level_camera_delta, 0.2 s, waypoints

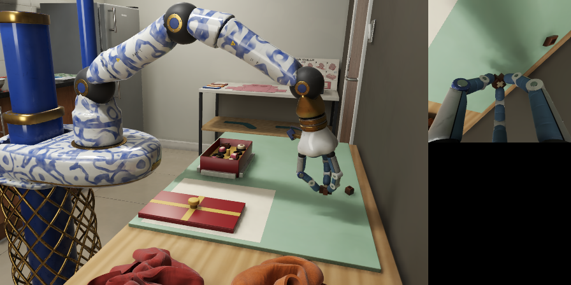R 273 332 774, 28 96 5, 96 -27 -5, 21, tips 0 -19 147, 15 9 147, -16 10 147. Base. Camera 424, 1 29 96, 100 -2 0

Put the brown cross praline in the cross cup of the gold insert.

R462493551501486501485t500503499i497499498m505497498 B500500500
